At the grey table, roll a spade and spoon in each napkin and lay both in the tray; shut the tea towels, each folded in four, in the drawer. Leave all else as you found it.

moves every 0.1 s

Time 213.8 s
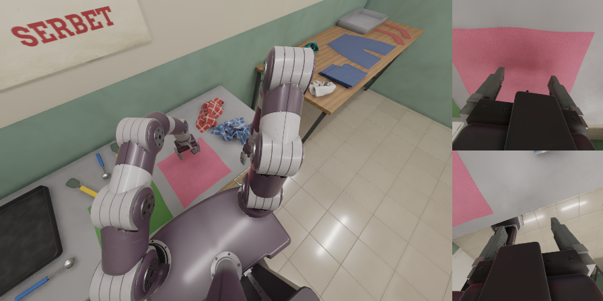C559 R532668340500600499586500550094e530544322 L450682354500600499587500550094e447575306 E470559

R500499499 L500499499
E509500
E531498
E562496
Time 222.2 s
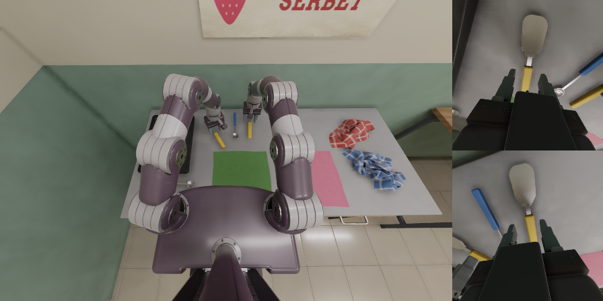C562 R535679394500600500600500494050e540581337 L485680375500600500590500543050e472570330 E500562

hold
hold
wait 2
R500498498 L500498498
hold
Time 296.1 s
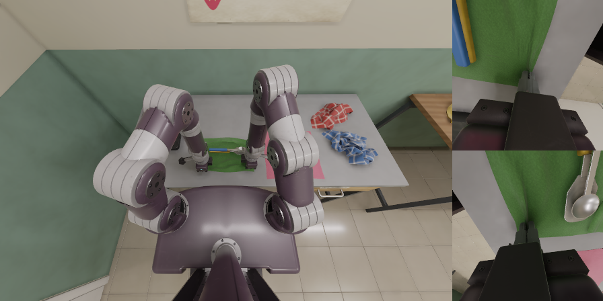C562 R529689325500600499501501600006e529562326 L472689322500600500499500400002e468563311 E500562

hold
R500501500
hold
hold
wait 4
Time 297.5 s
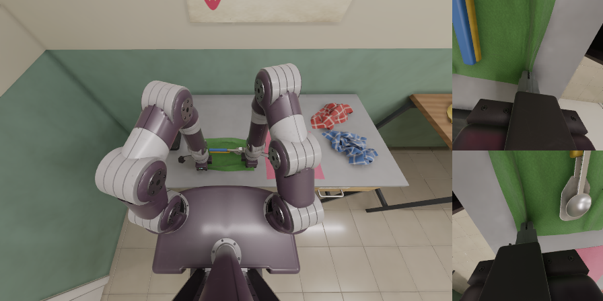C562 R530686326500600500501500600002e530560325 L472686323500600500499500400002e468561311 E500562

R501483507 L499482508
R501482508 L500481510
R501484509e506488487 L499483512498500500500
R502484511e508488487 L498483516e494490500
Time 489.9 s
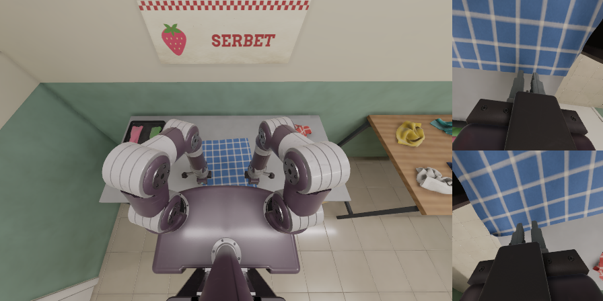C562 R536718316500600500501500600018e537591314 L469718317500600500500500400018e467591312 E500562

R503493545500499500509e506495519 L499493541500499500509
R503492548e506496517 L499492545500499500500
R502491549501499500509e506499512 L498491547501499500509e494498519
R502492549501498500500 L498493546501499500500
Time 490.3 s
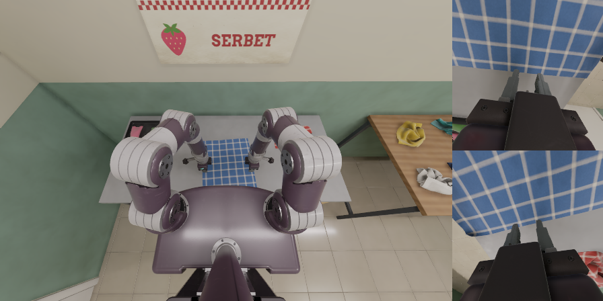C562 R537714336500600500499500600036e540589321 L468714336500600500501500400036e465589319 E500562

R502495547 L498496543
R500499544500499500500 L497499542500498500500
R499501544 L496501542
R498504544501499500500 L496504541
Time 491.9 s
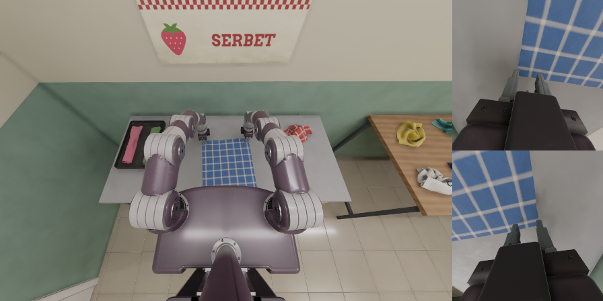C562 R535723390500600500493500600036e540620337 L463723385500600500507500400036e459615336 E500562

R500505499 L500506500
R500511499 L500512500
R500513500 L500513500
R500512500 L500512500
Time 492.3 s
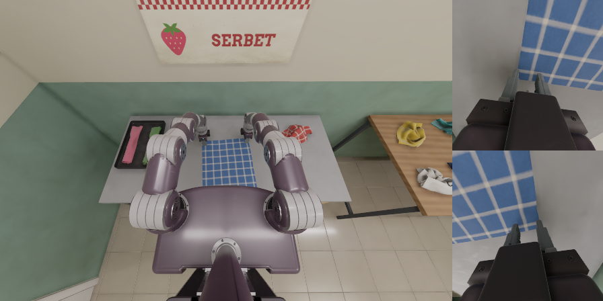C562 R535727390500600500494500600036e540625336 L463727386500600500507500400036e459620336 E500562

R500510500 L500511499
R500507499 L500507499
R500504499 L500504498
R500502499 L500502498
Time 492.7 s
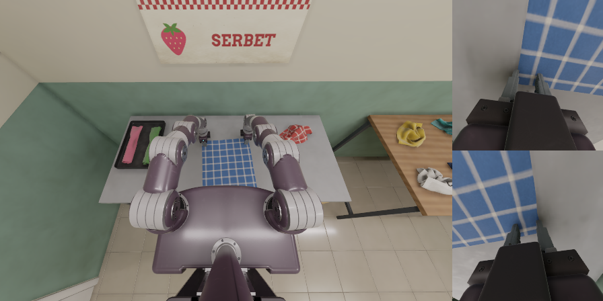C562 R535731390500600500494500600036e540630336 L463731386500600500507500400036e459625336 E500562

L500501499
hold
hold
R500500499500500500492 L500500499500500500492
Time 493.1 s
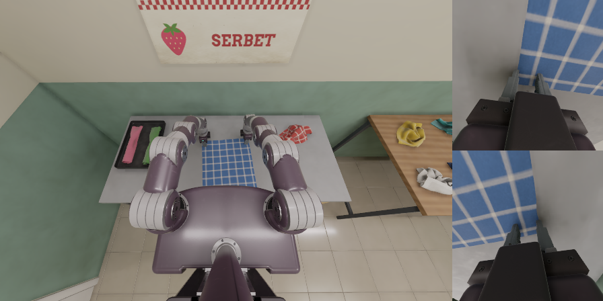C562 R535731391500600500494500600036e540631336 L463731386500600500507500400036e459625336 E500562

hold
L500501499
hold
hold
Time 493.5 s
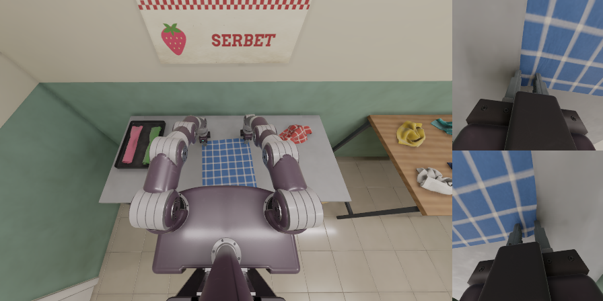C562 R535731391500600500494500600028e540631336 L463731386500600500507500400028e459625336 E500562

R500500499501500500495 L500501499500500500495
hold
hold
hold
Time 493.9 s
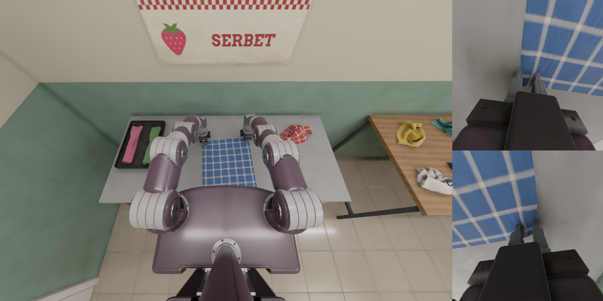C562 R535731391500600501494499600023e540630336 L463731386500600500507500400024e459625336 E500562

R500501499500500500493 L500501498501500500493
hold
hold
hold
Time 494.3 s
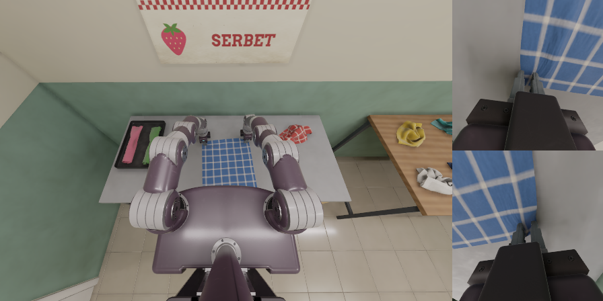C562 R535731391500600500494500600017e540631336 L463731386500600501507501400017e459625336 E500562

R500500498500500500494 L500501499500500500494
hold
hold
hold
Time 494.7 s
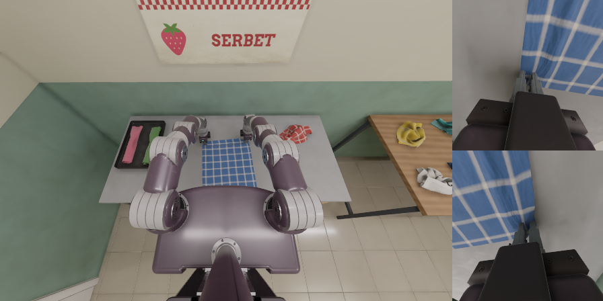C562 R535731391500600500494500600011e540630336 L463731386500600500507500400013e459625336 E500562

R500501499500499500497 L500501499500500500495
R500501499500499500497
R500500498500500500500
hold
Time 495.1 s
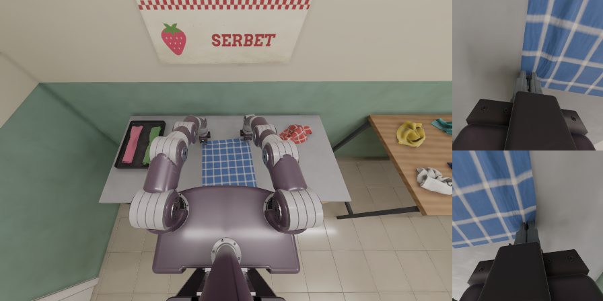C562 R535731391500600500493500600006e540630336 L463731386500600500507500400010e459625336 E500562

R501501499500500500495 L500501498500500500495
hold
hold
hold
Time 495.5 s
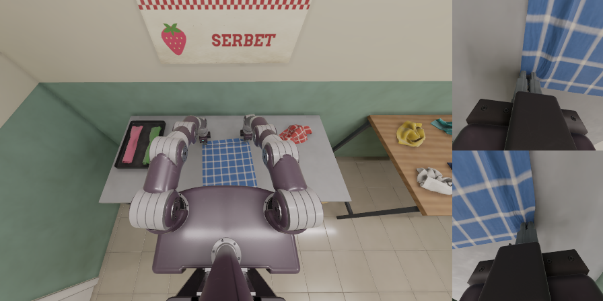C562 R535731391500600500493500600003e540630336 L463731386500600500507500400008e459625336 E500562

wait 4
R501499498 L500500499
R501498498 L500498499
R500496499 L500496498
R500492499 L500493498
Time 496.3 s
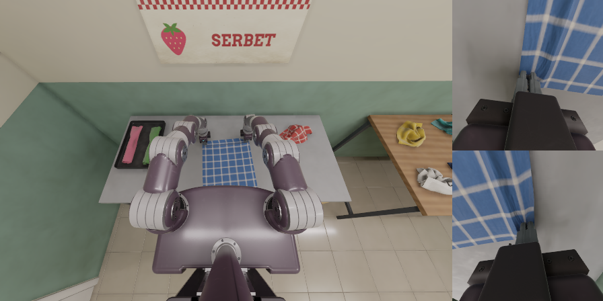C562 R535730390500600500493500600003e540629336 L463731386500600500507500400008e459624336 E500562

R500487498 L499488498
R500485496 L499485499
R500484496 L500484499
R501484496 L500485498
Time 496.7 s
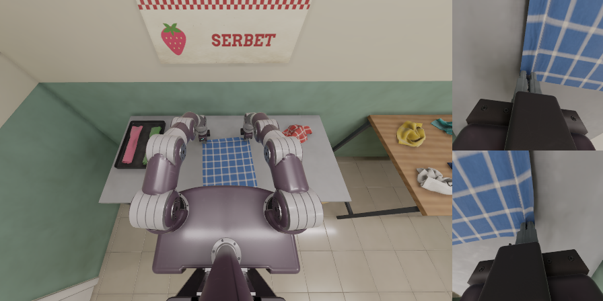C562 R535725390500600501493499600003e540622336 L463725386500600501507501400008e459618336 E500562

R501490497 L500490498
hold
R500499499 L500499499
hold
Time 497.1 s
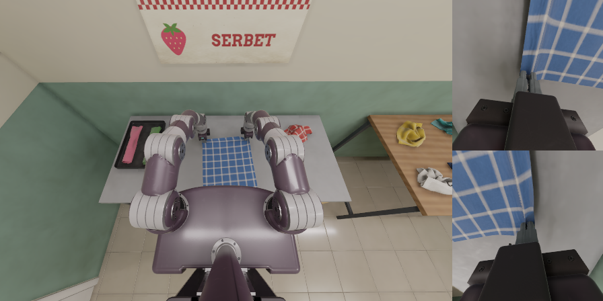C562 R535723389500600500493500600003e540619337 L463723386500600500507500400008e459616336 E500562

hold
hold
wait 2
R500494498 L500494499
R500488496500501500500 L500488498500501500500
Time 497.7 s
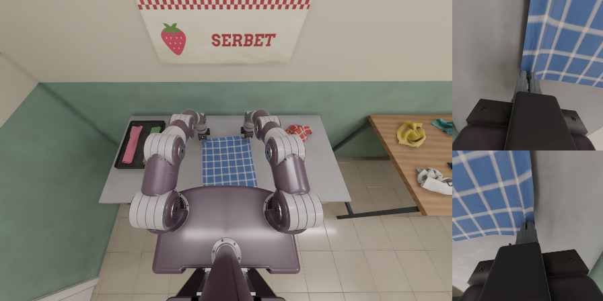C562 R535721389500600500493500600003e540618336 L463721385500600500507500400008e459615336 E500562

R500482492 L500482496
R500479489 L500478496
R500477488500501500500 L500477495500501500500
R500477486 L501476493
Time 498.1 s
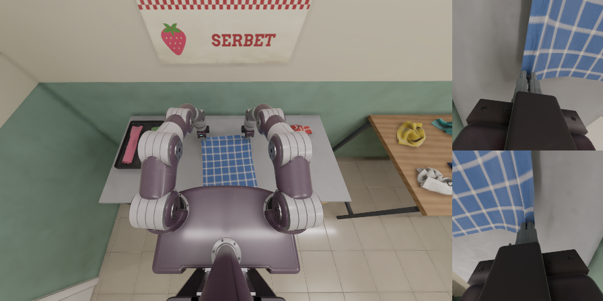C562 R535712385500600501495499600003e540607335 L463712384500600501505501400008e459606335 E500562

R500476483e500475491 L501476488e501489498
R501475478499501500500 L501475482
R502474473 L502474474500501500500
R503475468 L503474467
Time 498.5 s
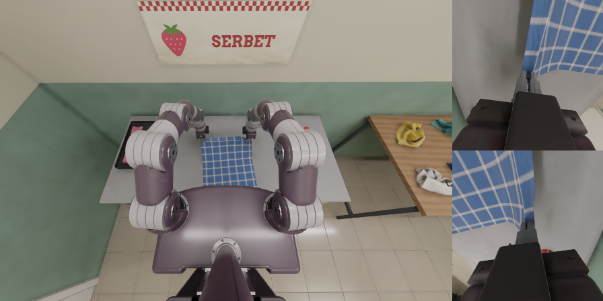C562 R535703375500600501495499600003e540594330 L464703375500600501504501400008e459594330 E500562

R503477466 L503477464
R503480465499501500500 L503481464499501500500
R502484466 L502485465
R502488467 L502488466
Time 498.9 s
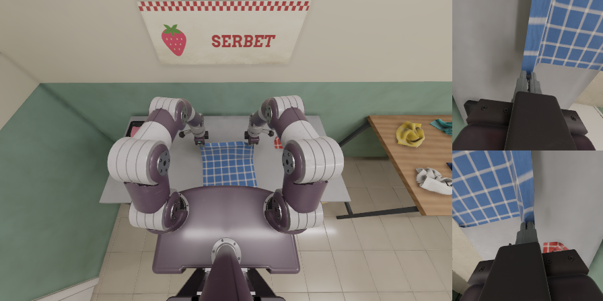C562 R536695360500600501496499600003e541580322 L465695360500600501503501400008e460581322 E500562

R502490466 L503490465
R502491465 L503491464
R503493465500501500500 L502493464
R503496465 L502496464500501500500
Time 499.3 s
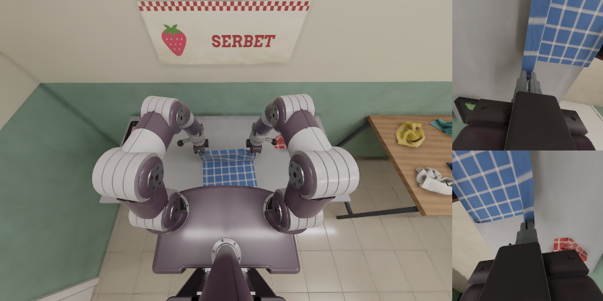C562 R537691346500600501497499600003e541572315 L466692345500600501503501400008e461573314 E500562

R502501465 L503501463
R502506465 L503506463
R503511465 L502511464
R503515465 L502515464
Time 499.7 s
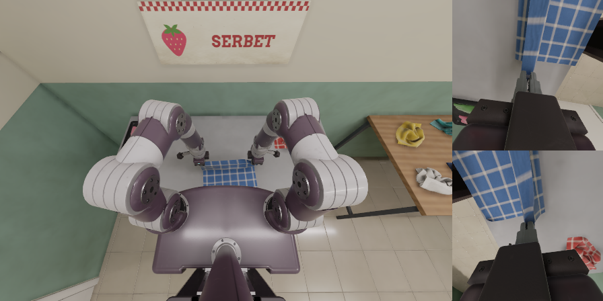C562 R538695331500600501497499600003e541571310 L467695330500600501503501400008e462571308 E500562

R502516467 L503517466
R502516471e499511493 L503517469
R502518473 L502518471
R502519474 L502519473e508515506
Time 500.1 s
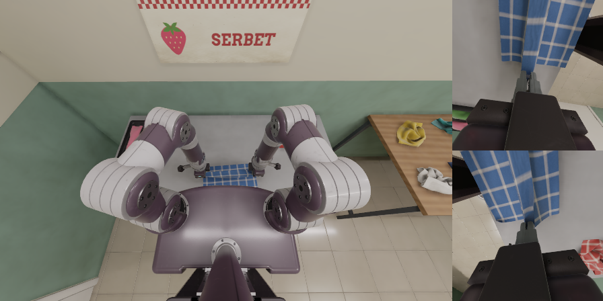C562 R539701318500600501497499600003e541574308 L468702317500600501503501400008e465574306 E500562

R501520478e499509501 L502520476e511516514
R501522480 L501521479
R501519484 L501518484
R501513488e497514512 L501513488
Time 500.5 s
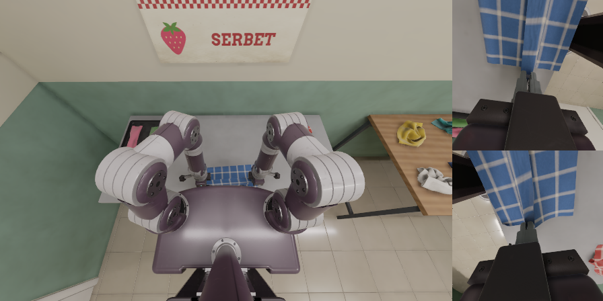C562 R540710310500600500497500600003e540582309 L469710308499600501503501400008e469582309 E500562

R501507492 L500507492
hold
hold
hold
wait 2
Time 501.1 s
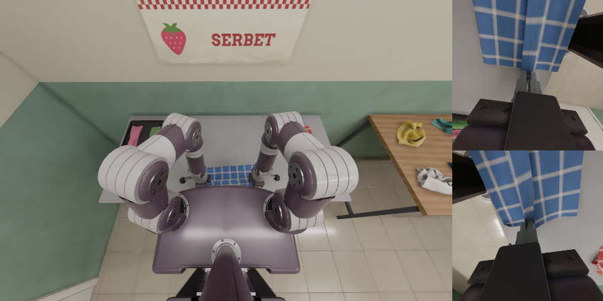C562 R540712309500600501497499600003e540585312 L469712307500600501503501400008e470584309 E500562

R499499500 L500500500
hold
R500499500 L500499500
hold
hold
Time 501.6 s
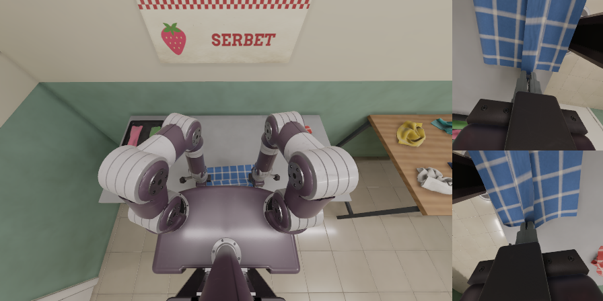C562 R540712309500600501497499600003e540584312 L469712308500600501503501400008e470584309 E500562

hold
B496500500
B484500500
B472500500
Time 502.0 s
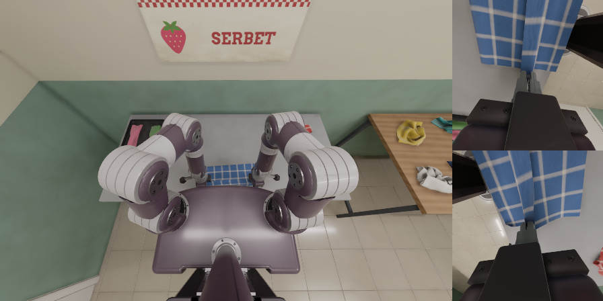C563 R540712308500600500497500600003e540584310 L469712306500600500503500400008e470584308 E500562

B469501500
B476501500
hold
hold
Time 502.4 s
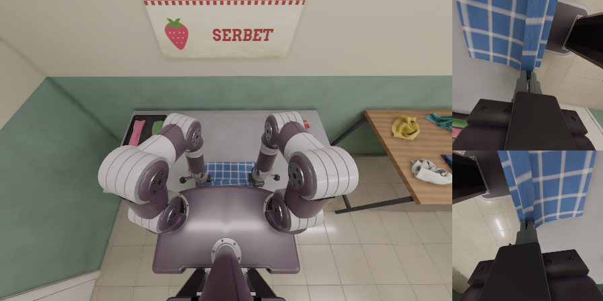C562 R540711311500600502497498600003e540584316 L469711310500600502503502400008e470584313 E500562

hold
R500501504 L500501504499500500500
hold
hold
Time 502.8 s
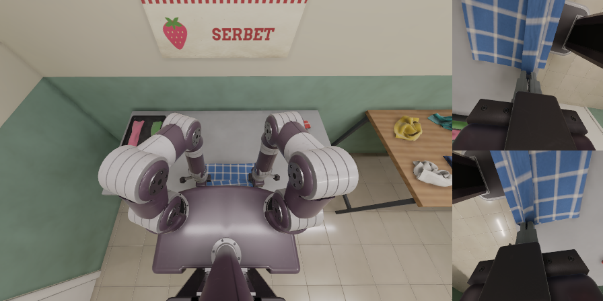C562 R540712309500600500497500600003e540584311 L469712307500600500503500400008e470584309 E500562

hold
hold
hold
R500500501
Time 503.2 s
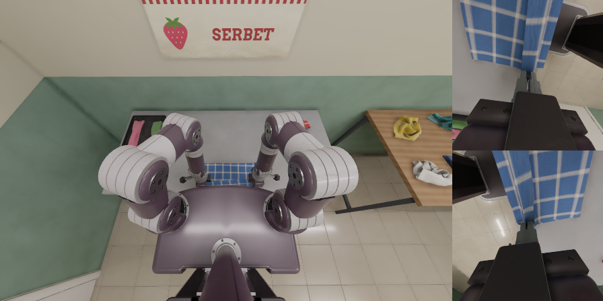C562 R540712309500600501497499600003e540584312 L469712308500600500503500400008e470584309 E500562

hold
R501501498 L501501497
R503508497500499500500 L503508494500499500500
R506515496500498500500 L505515491500498500500
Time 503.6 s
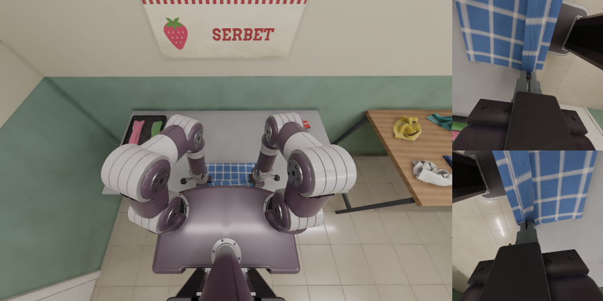C562 R541714309500600500496500600003e540586313 L470714307500600500504500400008e471586310 E500562

R507520496 L507519490500498500500
R507522496500499499500 L507521489500498500500
R506521495500498499500e503523512 L505521490500498499500e512523507
R504519494 L503519491
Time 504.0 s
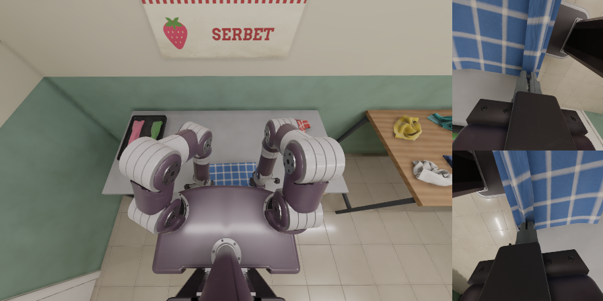C562 R543723307500600500493500600003e542596316 L472723302500600500507500400008e476595311 E500562

R502515495500499500500 L502516493500499500500
R501511495 L502512495500499500500
L501505496
R500501498 L500500498
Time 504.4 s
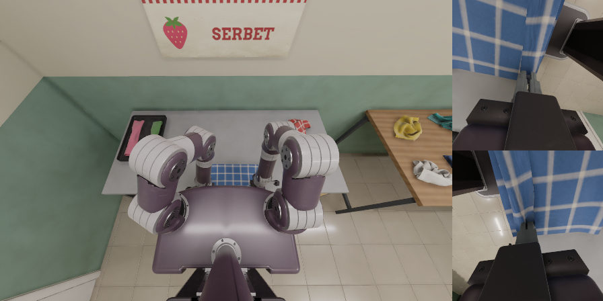C562 R544727306500600500493500600003e543601317 L473727300500600500508500400008e478601311 E500562

hold
hold
R500498494500502500500 L500500499500501500500
R500498488500504500500 L500499499500502500500
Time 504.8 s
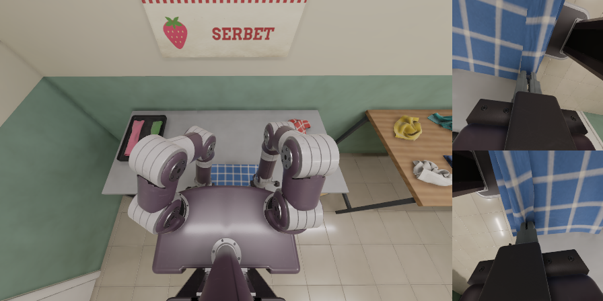C562 R544727304500600500495500600003e543601317 L473728300500600500507500400008e479601310 E500562

R500498486501504500500 L500499498500502500500
R500498486500504500513 L500499498500502500507
R499499491500503500500 L499498498
R499499495500502500515 L499498498500501500515
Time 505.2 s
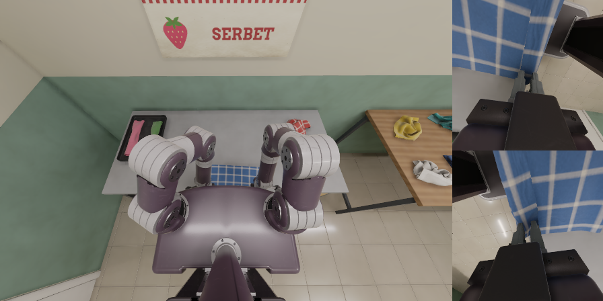C562 R544727300500600500500500600029e543602316 L473727300500600500504500400028e479601311 E500562

R500498497 L500498499
R500496498500501500510 L500497499501500500510
R500493499 L500493499
R500490499500500500510 L500490498500500500510
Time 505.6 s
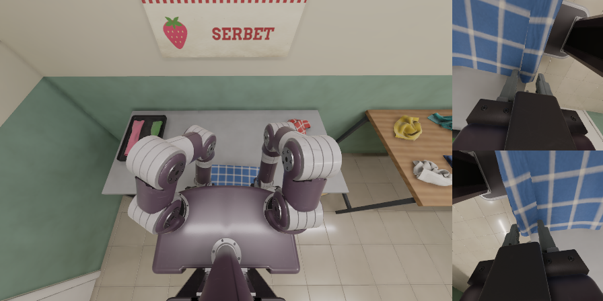C562 R544725299500600500501500600051e543600315 L473725300500600500504500400050e479599310 E500562

R499487499 L499486499
R499483500 L499482500
R500479504 L500478504
R500476508 L500476509500501500500
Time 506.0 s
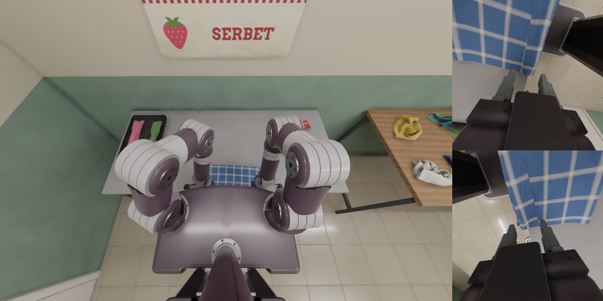C562 R544717301500600500501500600051e543593315 L473716301500600500504500400050e478591309 E500562

R500477511 L500477513
R500480512 L500481513500501500500
R500488508 L500488508
R500496502
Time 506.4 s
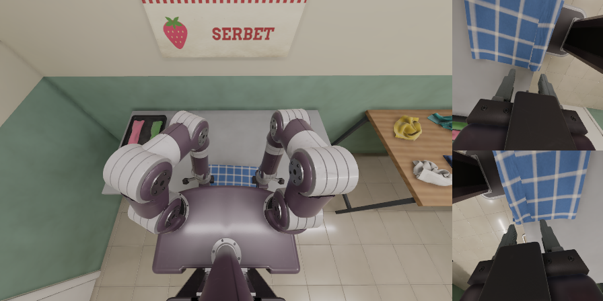C562 R544710305500600500501500600051e544583314 L473710306500600500502500400050e475583310 E500562

hold
hold
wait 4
R499504508500500500487 L503504509500500500488
R498509517500500500475 L506509520500501500475
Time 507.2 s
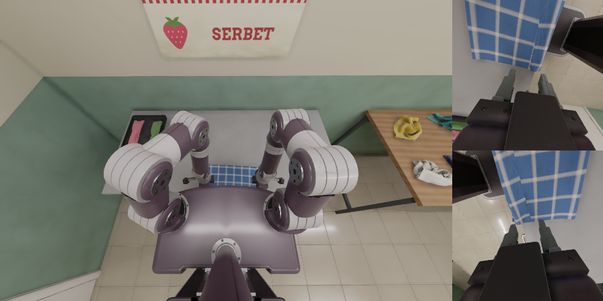C562 R544711307500600500501500600038e544584315 L474711307500600500502500400045e475583311 E500562

R498513523 L508514528
R498515527500500500487 L510515533500501500488
R498517529 L510517534
R498517527501500500488 L509517531500501500487
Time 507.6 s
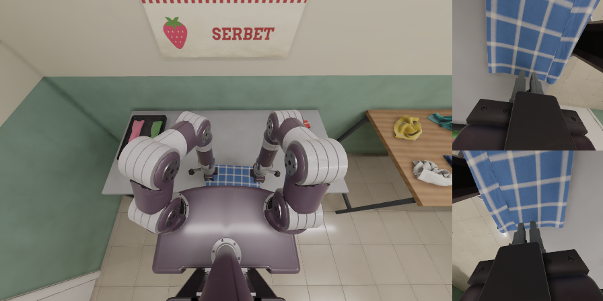C562 R543718318500600499501501600013e543591319 L478718321500600499501499400013e475591316 E500562

R499516520 L507516524501502500500e508516525
R499514514 L505514517
R499513509 L503513510
R500512503 L501512504e503513508
